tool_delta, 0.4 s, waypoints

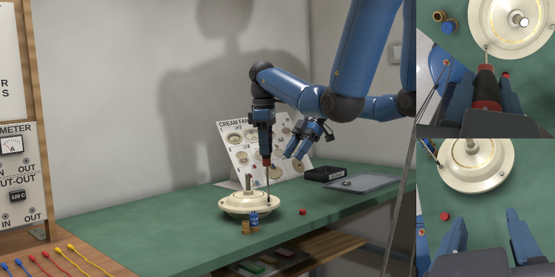R 268 272 1462, -59 74 -32, -47 0 88, 50. L 157 220 1289, 0 100 0, 33 0 94, 30. Base. Camera 438, -1 14 99, 100 6 0

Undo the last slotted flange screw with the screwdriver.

R500500500500500500500 L500501501500500610470 B500500500
